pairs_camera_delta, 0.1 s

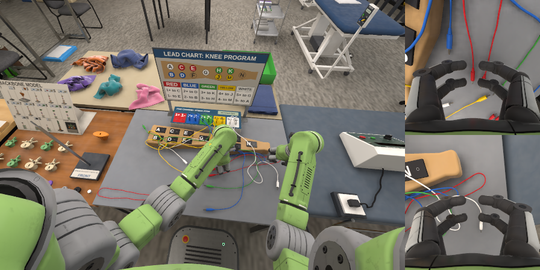R 363 116 769, 8 35 93, 96 23 -17, 19, tips 18 -18 131, 18 18 131, -18 18 130, -18 -18 131. L 82 150 806, 0 57 82, 32 78 -54, 19, tips 18 17 131, 18 -17 130, -18 -18 130, -18 18 131. Base. Camera 1540, 0 -58 -82

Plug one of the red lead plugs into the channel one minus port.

R: position x=+0 y=+0 z=+0 grip=-1 thumb thumb_x=+0 thumb_y=+0 thumb_z=+0 index index_x=+0 index_y=+0 index_z=+0 middle middle_x=+0 middle_y=+0 middle_z=+0 ring ring_x=+0 ring_y=+0 ring_z=-1 | L: position x=+3 y=+13 z=+17 rotation rx=-0.1 ry=+0.0 rz=+0.0 grip=+1 index index_x=+0 index_y=+0 index_z=+0 middle middle_x=+0 middle_y=+0 middle_z=+0 ring ring_x=+0 ring_y=+0 ring_z=+0 | base forward=+0 left=+0 turn_left=+0.0
